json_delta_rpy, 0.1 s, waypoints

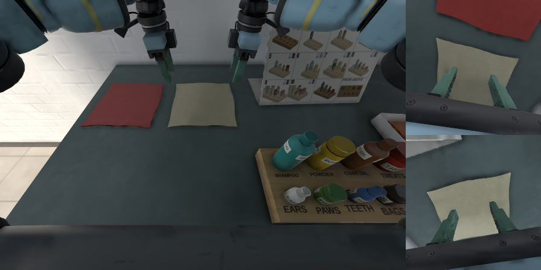R 648 -106 140, 0 10 -100, -100 0 0, 60. L 646 110 140, -1 -9 -100, 100 1 -1, 60. Base. Head 0 54. Camera 220 0 385, 58 0 -81, 0 -100 0

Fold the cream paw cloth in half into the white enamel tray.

{"right": {"position": {"x": 8.0, "y": 0.1, "z": -18.9}, "rotation": {"roll": -0.1, "pitch": -0.1, "yaw": -0.5}}, "left": {"position": {"x": 8.6, "y": 0.6, "z": -19.0}, "rotation": {"roll": 0.1, "pitch": -0.4, "yaw": -0.5}}, "base": {"forward": -0.1, "left": -0.1, "turn_left": 0.0}, "head": {"pan": -0.5, "tilt": -0.2}}
